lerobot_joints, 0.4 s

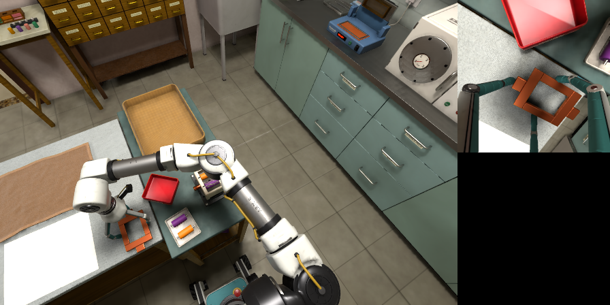R joints 107 -5 -97 70 -79 86 72, 501 216 16, 0 0 -100, -100 -5 0, 104, tips 0 -53 199, 53 31 200, -52 31 199. Torso joints 247. Camera 155 -31 894, 45 -22 -87, -44 -90 0
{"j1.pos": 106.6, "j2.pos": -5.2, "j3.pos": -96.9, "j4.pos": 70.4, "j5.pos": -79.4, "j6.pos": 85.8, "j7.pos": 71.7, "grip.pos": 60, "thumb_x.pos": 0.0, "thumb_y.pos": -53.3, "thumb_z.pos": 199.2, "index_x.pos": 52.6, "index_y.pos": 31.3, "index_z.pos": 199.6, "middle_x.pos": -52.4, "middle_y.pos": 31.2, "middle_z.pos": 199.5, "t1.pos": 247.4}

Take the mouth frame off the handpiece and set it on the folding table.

{"j1.pos": 106.4, "j2.pos": -5.2, "j3.pos": -96.9, "j4.pos": 70.3, "j5.pos": -79.5, "j6.pos": 85.8, "j7.pos": 71.5, "grip.pos": 62, "thumb_x.pos": 0.0, "thumb_y.pos": -55.7, "thumb_z.pos": 199.2, "index_x.pos": 54.7, "index_y.pos": 32.6, "index_z.pos": 199.5, "middle_x.pos": -54.5, "middle_y.pos": 32.5, "middle_z.pos": 199.4, "t1.pos": 247.4}
